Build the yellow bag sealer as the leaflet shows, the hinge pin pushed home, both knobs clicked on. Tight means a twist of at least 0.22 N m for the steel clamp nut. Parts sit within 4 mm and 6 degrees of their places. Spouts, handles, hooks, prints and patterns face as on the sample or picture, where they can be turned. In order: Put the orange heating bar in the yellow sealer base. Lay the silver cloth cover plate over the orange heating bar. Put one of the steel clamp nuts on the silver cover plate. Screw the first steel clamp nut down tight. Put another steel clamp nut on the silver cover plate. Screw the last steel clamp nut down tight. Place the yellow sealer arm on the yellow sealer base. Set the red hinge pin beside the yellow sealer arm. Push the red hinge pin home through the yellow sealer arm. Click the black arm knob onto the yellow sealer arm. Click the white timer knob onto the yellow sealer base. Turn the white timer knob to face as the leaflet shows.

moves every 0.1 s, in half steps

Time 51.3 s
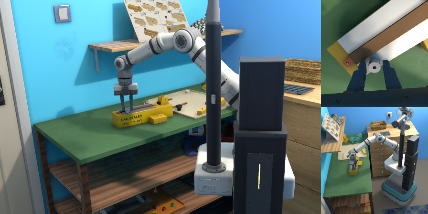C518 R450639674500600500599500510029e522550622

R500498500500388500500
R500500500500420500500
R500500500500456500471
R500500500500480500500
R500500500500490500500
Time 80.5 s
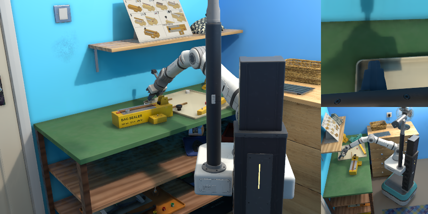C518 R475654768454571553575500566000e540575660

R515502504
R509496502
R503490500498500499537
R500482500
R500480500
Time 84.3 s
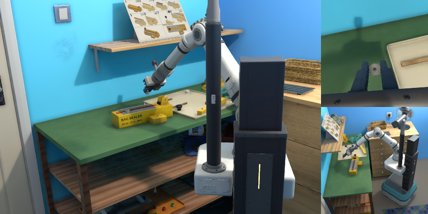C518 R472633738455563563585509552020e543545635

R496482405501518496500
R497488403497520490500
R496498405494518488500
R496506408491516488500
R496512422491514488500
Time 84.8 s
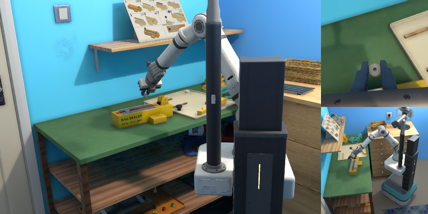C518 R470630712470567568593503538020e542536619

R497516440492510491500
R497518463493506492500
R499514482
R498508493
hold
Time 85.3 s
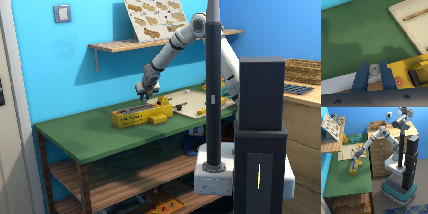C518 R469634703477572566595500533020e539535616

hold
R500502500
R500504500
R500510500
R500516500
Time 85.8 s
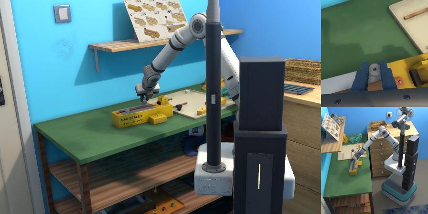C518 R469636703477572566595500533020e539536616

R500516500
R500512500
R500506500
hold
hold
R500500500
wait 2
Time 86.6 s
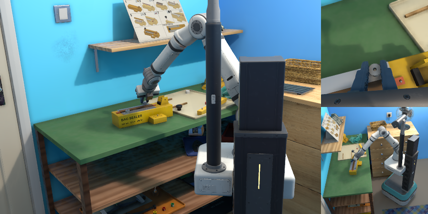C518 R469638703477572566595500533020e538537617

hold
R500500500500500500511
hold
hold
hold
R500500500497500498500
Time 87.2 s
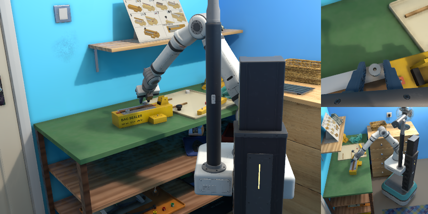C518 R469638703477572566595500533031e538537617

R502502501485500494500
R500504500476500492500
R501504498470500490500
R501504496462500487500
R499504494458500486500
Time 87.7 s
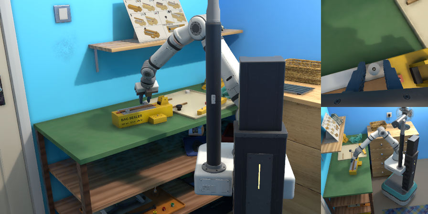C518 R470638703484586549595500532031e538538620

R498504493455498484500
R500504493445498480500
R500502493444500481500
R499502494454500485500
R501502496470500490500
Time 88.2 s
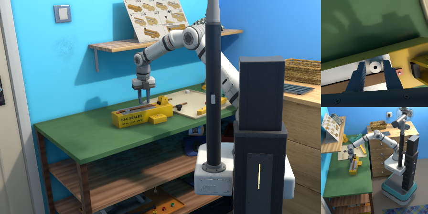C518 R470639702498600506595500532031e531550633

R502500497486500495500
hold
R500498500
R500500500500500500500
R502500501500500500470
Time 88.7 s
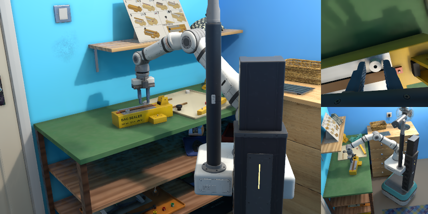C518 R470639702500600500595500533031e530553635

R504500501500502500500
R503500502500526500500
R502500501500568500500
R502498501500602500500
R502498501500614500500
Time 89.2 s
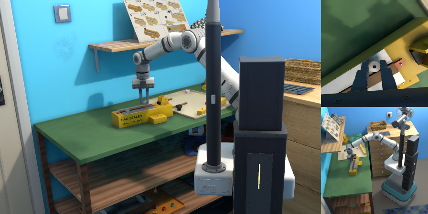C518 R470639702500600500600500501020e530553635

R502498501501616498500
R502498501501618498500
R502498501501618498500
R502498501500616497500
R503498500500616497500
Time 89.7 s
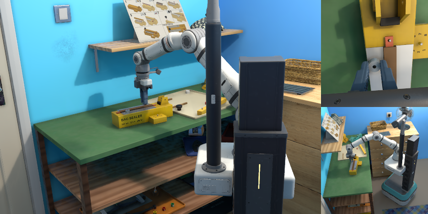C518 R470639702499600500539500408020e530553635

R503498500500616497500
R503498500498616499500
R503498500498616499500
R503498500498616499500
R503498500498616499500
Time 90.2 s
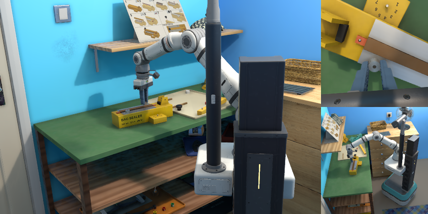C518 R470639702499600501439500421020e530553635

R504498498498616499500
R504498498498616499500
R502498497498614499500
R502498497498614499500
R501498498498616499500
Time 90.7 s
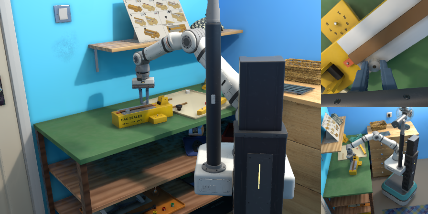C518 R470639702500600501401500515020e530553635

R501498498498616499500
R501498498500616500500
R501498498500616500500
R501498498500616500500
R501498498500616500500
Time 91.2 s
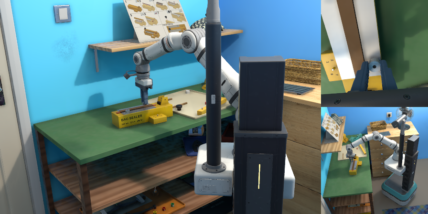C518 R470640702500600500465500594020e530553635

R500498500500616500500
R500498500500616500500
R500498500500600500500
R500498500500566500500
R500498500500532500510
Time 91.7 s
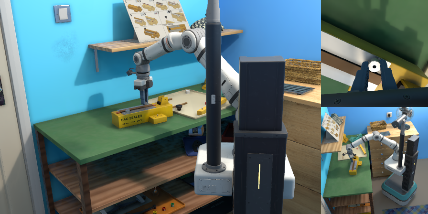C518 R470640702500600500552500585020e530553635

R500498500500506500509
R500498500500470500500
R500498500500424500500
R500500500500394500500
R500500500500382500500
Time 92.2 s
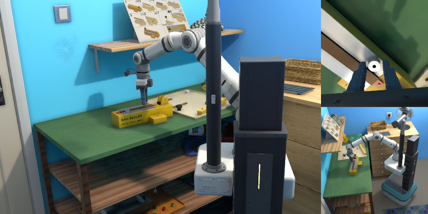C518 R470639702500600500512500599029e530553635

R500500500500380500500
R500500500500382500500
R500500500500382500500
R501500498498380499500
R501500498497380500500
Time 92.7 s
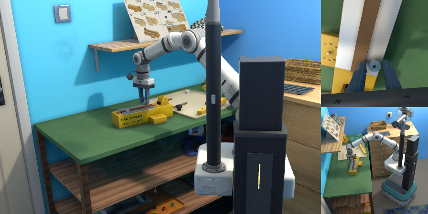C518 R470639702500600500417500556029e530553635

R500498500499382502500
R500498500500382500500
R500500500500380500500
R500500500500380500500
R500500500499382502500
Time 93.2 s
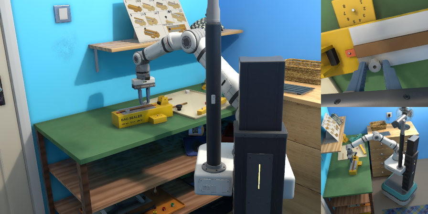C518 R470639702500600500412500453029e530553635

R500498500499382502500
R500500500500380500500
R500500500500380500500
R500500497500380500500
R500500500499382502500
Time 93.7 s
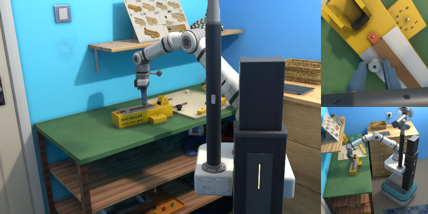C518 R470639702500600500502500400029e530553636

R500500500499382502500
R500500500502380501500
R501500498502380501500
R501498498500382500500
R500498500500382500500
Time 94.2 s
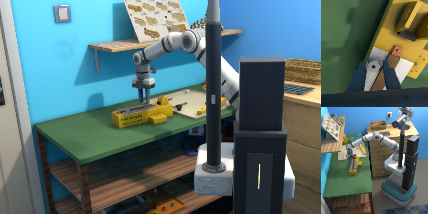C518 R471639702500600500590500456029e530553635

R499500502499380502500
R500498500499380502500
R502500501500398500500
R500500500500436500500
R498500499500468500472
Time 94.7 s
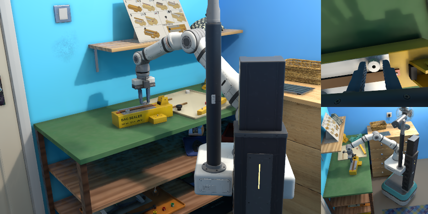C518 R470639702500600500591500542029e530553636

R500500500500486500500
R501498498500494500500
hold
hold
hold
hold
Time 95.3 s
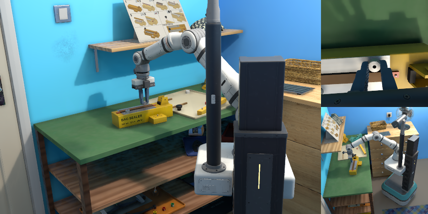C518 R470639702500600500586500551020e530553635

R500498500500548500500
R500498500500598500500
R502498501500620500500
R502498501501620498500
R502498501501620498500
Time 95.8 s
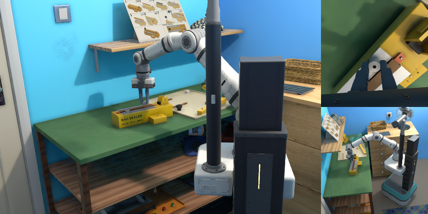C518 R470639702500600500593500464020e530553636

R503498500501620498500
R503498500501620498500
R503498500501620498500
R503498500500620497500
R503498500500620497500
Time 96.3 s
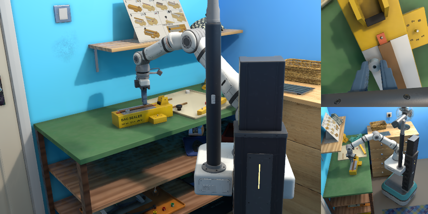C518 R470639702499600500510500401020e531553635

R503498500500622497500
R503498500498622499500
R503498500498620499500
R503498500500620497500
R503498500498620499500
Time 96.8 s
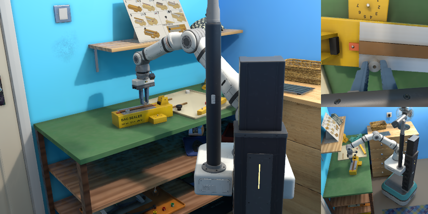C518 R470639702499600500416500446020e530553635

R503498500498620499500
R501498498500620497500
R501498498500622497500
R501498498498622499500
R501498498498620499500
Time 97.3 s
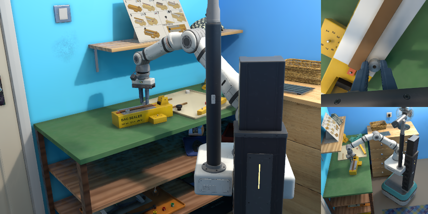C518 R470639702499600500415499552020e531553635

R501498498500620497500
R501498498500620497500
R501498498498620499500
R501498498498620499500
R501498498498622499500
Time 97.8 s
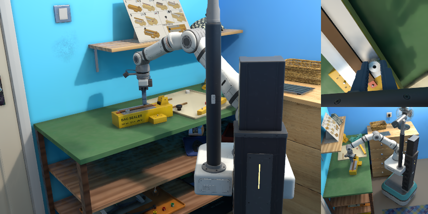C518 R470640702500600501508499600020e530553635

R501498498498616499500
R501498498498584499500
R500498500498546499510
R500498500498514499509
R500498500500488500500
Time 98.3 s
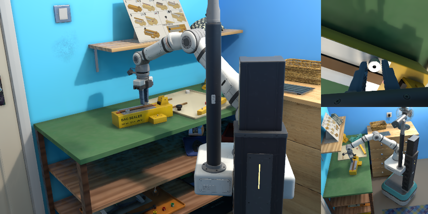C518 R470639702500600500555500583029e530553635

R501498498499444502500
R501498498499402502500
R502500501500384500500
R500500500500382500500
R500500500500382500500
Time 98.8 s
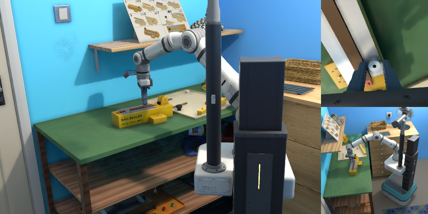C518 R470639702500600500468500595029e530553635

R500500500500380500500
R500500500500380500500
R500500500499380502500
R500498500499382502500
R500498500500382500500
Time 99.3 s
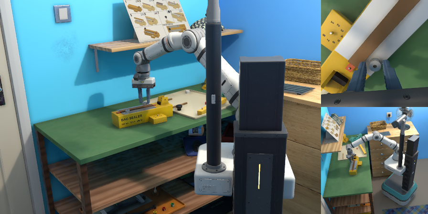C518 R470639702499600500401499515029e531553635

R498500499500380500500
R501500498500380500500
R500500500500382500500
R500498500500382500500
R500500500500380500500
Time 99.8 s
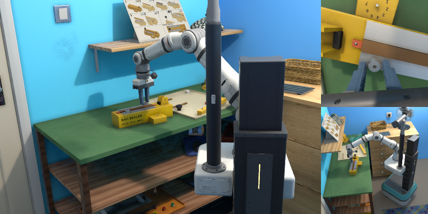C518 R470639702500600500441500419029e530553635

R500500500500380500500
R500500500499380502500
R500500500499382502500
R503500500500382500500
R501498498500380500500
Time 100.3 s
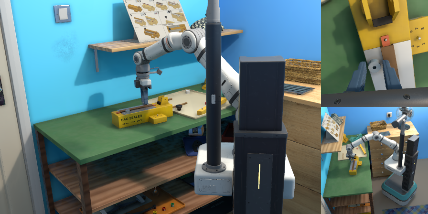C518 R471639702500600500545500411029e530553636

R498498499500380500500
R500500500500382500500
R500500500499382502500
R500500500499380502500
R500500500500380503500
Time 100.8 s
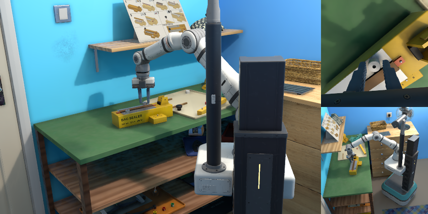C518 R470639702500600500599500489029e530553636

R500500500502388501500
R500498500500420500500
R500498500500456500472
R500500500500480500500
R501500498500490500500
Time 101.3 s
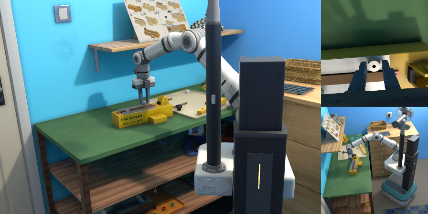C518 R470639702500600500587500549026e530553635

R500500500
hold
hold
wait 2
R500500500500550500500
R500500500500598500500
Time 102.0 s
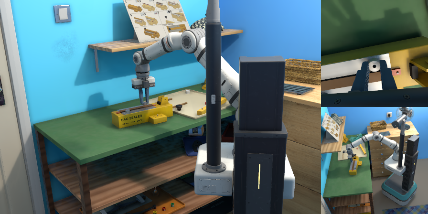C518 R470639702500600500596500528019e530553635

R502500501500618500500
R502500501500620500500
R502500501501622498500
R502500501501620498500
R502500501501620498500
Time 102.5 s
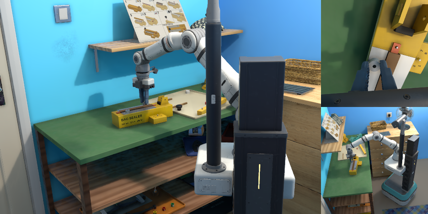C518 R470639702499600500569501428019e530553635

R503500500500620497500
R503500500498620499500
R503500500498622499500
R503500500500622497500
R503500500500620497500
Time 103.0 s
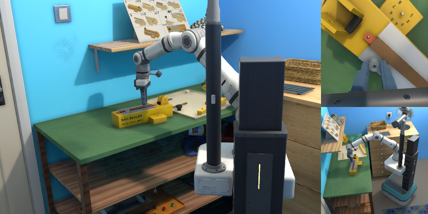C518 R470639702500600501466500406019e530553635

R503500500498620499500
R503500500498620499500
R503498500498620499500
R503498500498620499500
R501498498500622500500
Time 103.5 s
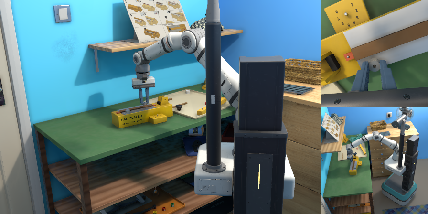C518 R470639702500600500401500488019e530553635

R501498498500622500500
R501498498500620500500
R501498498500620500500
R501498498500620500500
R501498498498620499500
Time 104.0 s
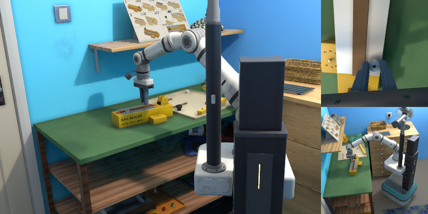C518 R470639702499600500445499583019e531553635

R501498498498620499500
R501498498500622497500
R500498500500622497500
R500498500498614499500
R500498500500582500500
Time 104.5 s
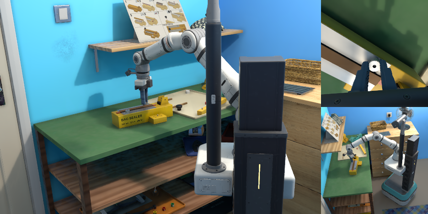C518 R470639702500600500546500589019e530553635

R500498500500548500510
R500498500500516500500
R500498500500486500500
R501500498500442500500
R500500500500404500500
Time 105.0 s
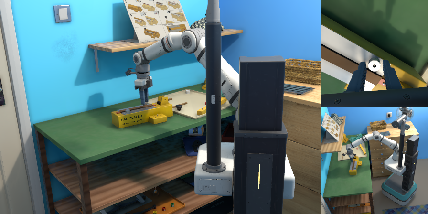C518 R470639702500600500532500595029e530553635

R500500500499384502500
R500500500499382502500
R501500498500382500500
R500498500500380500500
R500500500500380500500
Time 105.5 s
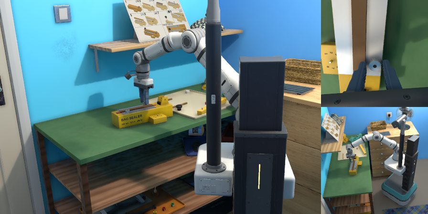C518 R470639702500600500431500572029e530553635

R500500500500380500500
R500500500500380500500
R500498500500382500500
R500500500499382502500
R501500498499380502500
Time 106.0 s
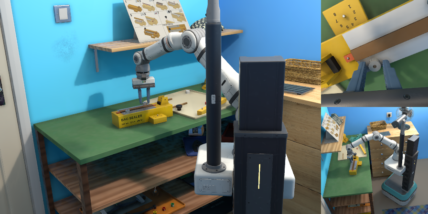C518 R470639702499600500404499472029e530553635

R500500500500380500500
R500498500500382500500
R500500500500382500500
R500500500500380500500
R500500500500380500500
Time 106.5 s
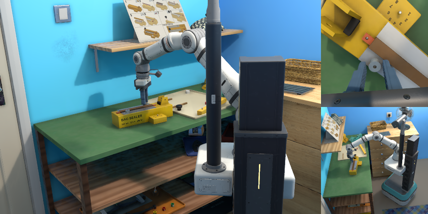C518 R470639702500600500482500402029e530553636

R500500500500382500500
R501500498500382500500
R501500498499380502500
R500498500499380502500
R500498500500382500500
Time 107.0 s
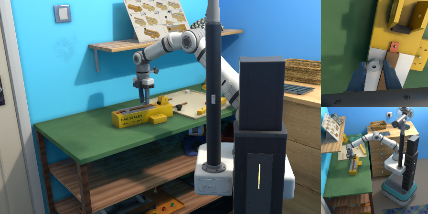C518 R470639702500600500579500438029e530553636

R500500500502382501500
R500500500499380502500
R500498500499380502500
R500500500500388500500
R501500498502420501500
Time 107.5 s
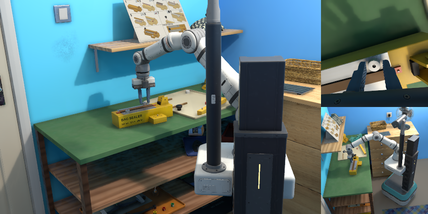C518 R470639702500600500593500537029e530553635

R500500500500456500471
R500498500500480500500
R500500500500490500500
hold
hold
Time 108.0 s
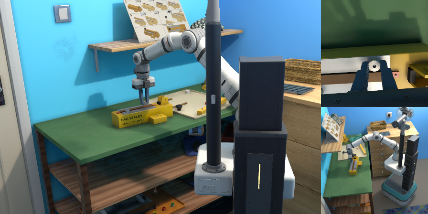C518 R470639702500600500586500551020e530553635

hold
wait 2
R500500500500550500500
R500500500500600500500
R500498500500620500500
R502498501500620500500
